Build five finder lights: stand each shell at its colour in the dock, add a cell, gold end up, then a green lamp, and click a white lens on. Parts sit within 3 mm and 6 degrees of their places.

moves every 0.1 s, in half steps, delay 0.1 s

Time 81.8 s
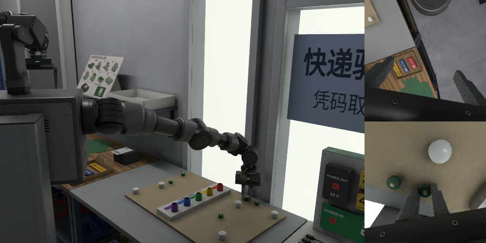C515 R575682577500600500403500524022e514594550 L350555584500600500402500482110e316479519

R466464519e517446501
R444462530498500501500e536426477
R429456540
R425452545
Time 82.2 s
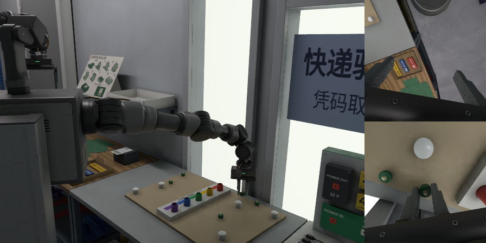C515 R568676582500600501403500524022e518584549 L350555584500600500402500482110e316479519

R428456545500500500500
R430464544
R440474538
R454486529
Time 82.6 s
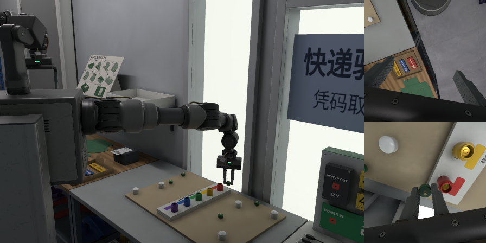C515 R553667591501600500403500524022e523575543 L350555584500600500402500482110e316479519

R469494519
R485498507
hold
hold
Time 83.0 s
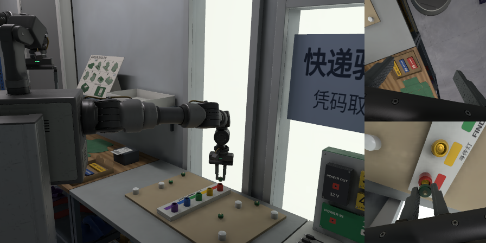C515 R546665596500600500403500524022e523574544 L350555584500600500402500482110e316479519

hold
R498510501
R499520498
R499524498
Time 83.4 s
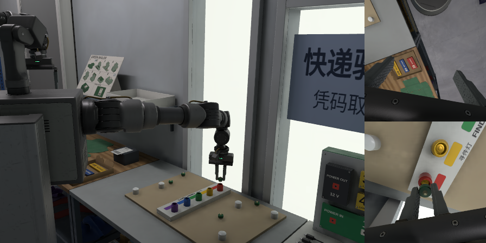C515 R546666596500600500403500524022e522574544 L350555584500600500402500482110e316479519

R500524500
R500514500
hold
hold
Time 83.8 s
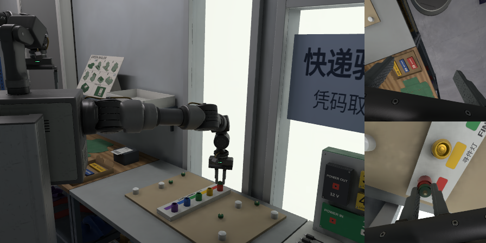C515 R546670596500600500403500524022e522576545 L350555584500600500402500482110e316479519

R499500498
hold
R500500500500500500510
hold
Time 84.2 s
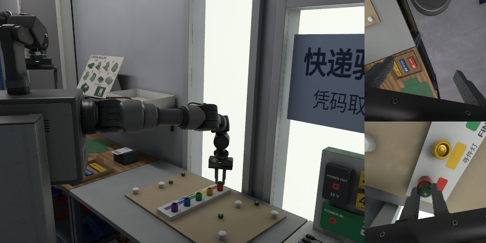C515 R546671595500600500403500524022e522576545 L350555584500600500402500482110e316479519

hold
hold
R500484500
R500460500
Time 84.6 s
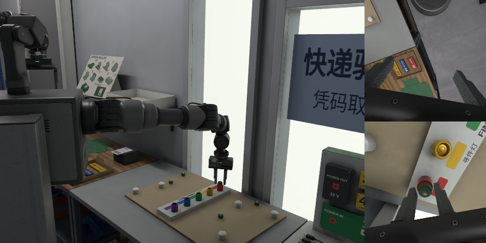C515 R546670595500600500403500524032e522576545 L350555584500600500402500482110e316479519

R515456487500504500500
R542476466502510499500
R568502450504514499505
R583522440504516499500
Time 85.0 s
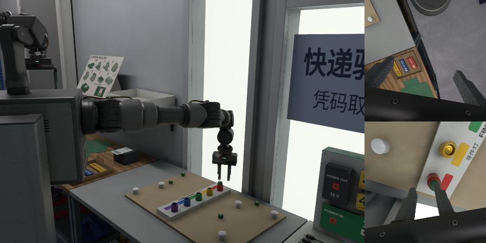C515 R552664591501600501404500529032e524573541 L350555584500600500402500482110e316479519

R590530436503518497500
R590530436503518497500
R583528440504518499500
R574526445504516499500e482546526
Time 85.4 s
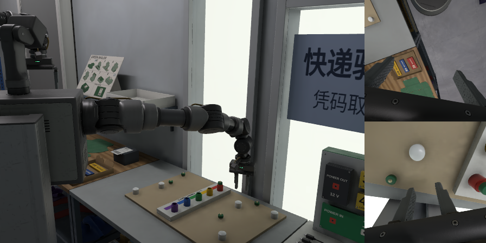C515 R568669579502600503408500539037e525576538 L350555584500600500402500482110e316479519

R566522454503516497500e477552528
R554516465503518497500e482548516
R534510479503514497500e490534503
R515504490
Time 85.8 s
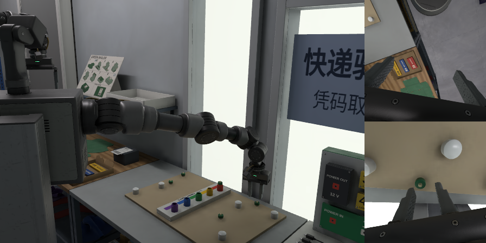C515 R582674569503600506414499551037e521586543 L350555584500600500402500482110e316479519

hold
hold
hold
hold
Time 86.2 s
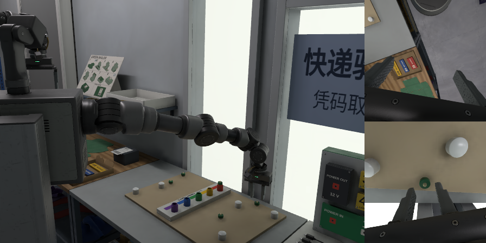C515 R584675568504600506415500553037e520588542 L350555584500600500402500482110e316479519

R500520500
R500538500
R500538500
R500524500
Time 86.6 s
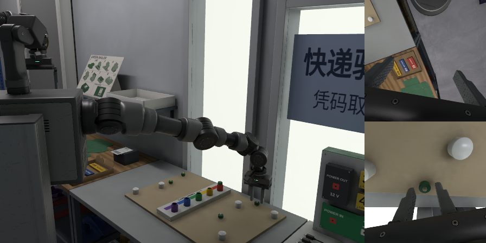C515 R584680568504600506415500553037e519592542 L350555584500600500402500482110e316479519

R502512499
hold
hold
R500498500500500500480
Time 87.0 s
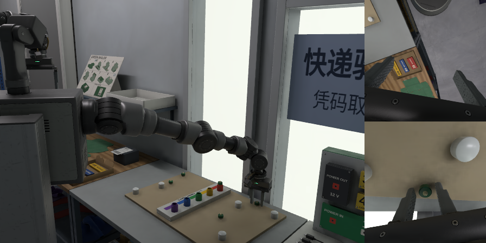C515 R584682568504600506415500553037e519595542 L350555584500600500402500482110e316479519

hold
hold
hold
hold
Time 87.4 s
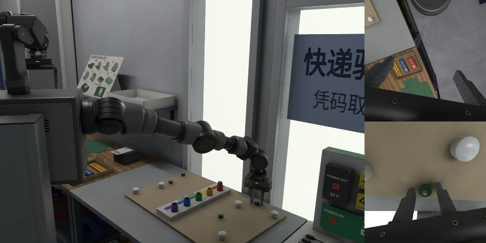C515 R584682568504600506415500553031e519595542 L350555584500600500402500482110e316479519

hold
R497498500
R485486505e519456494
R465474509e539418469
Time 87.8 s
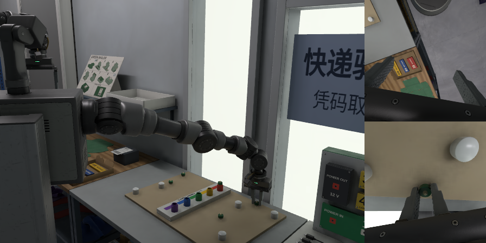C515 R584682568504600506415500553021e519595542 L350555584500600500402500482110e316479519

R442468515e550404442
R427468520
R419470525
R407472529
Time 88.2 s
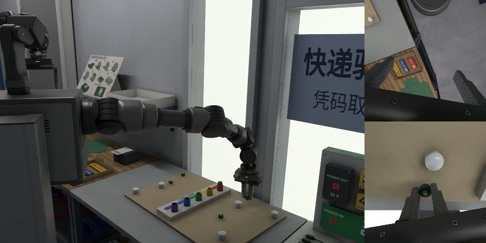C515 R572676572504600506415500553021e527577532 L350555584500600500402500482110e316479519

R394474533
R391474532
R394474530
R403474528
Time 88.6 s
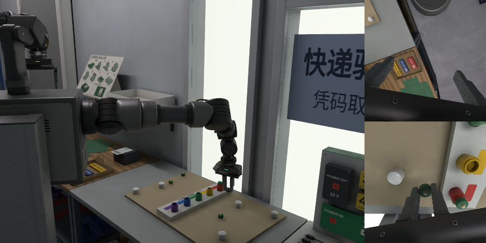C515 R550670578504600506415500553021e530568525 L350555584500600500402500482110e316479519

R416478525
R433482520
R454490513
R477496507
